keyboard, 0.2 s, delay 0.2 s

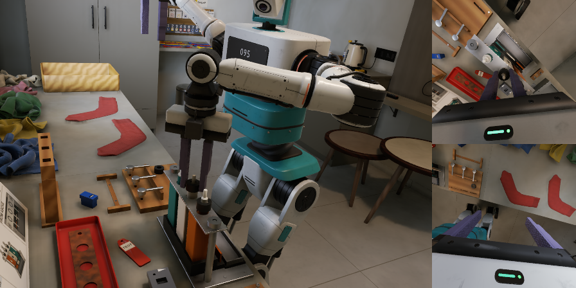R -197 168 1264, 0 100 0, -54 0 84, 128. L -8 400 695, 0 100 0, 97 0 -22, 31. Base. Camera 1362, 4 40 92, 99 -10 0

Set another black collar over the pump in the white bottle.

L> f1 e25 x31
